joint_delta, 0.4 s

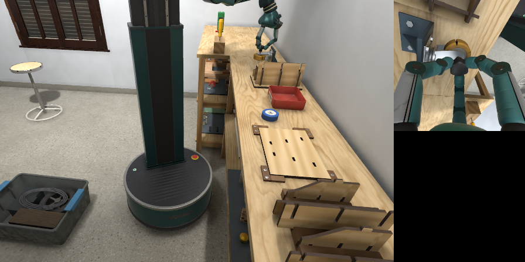R joints -102 32 66 -24 -77 -130, 0 496 959, -8 -11 -99, -58 -80 14, 23, tips 0 -20 152, 17 10 151, -17 10 151. Torso joints 830. Base. Camera 1006 -196 1244, -78 28 -56, 33 95 3

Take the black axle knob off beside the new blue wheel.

R500503549504452479485t500526485i470481477m530481479 B500500500
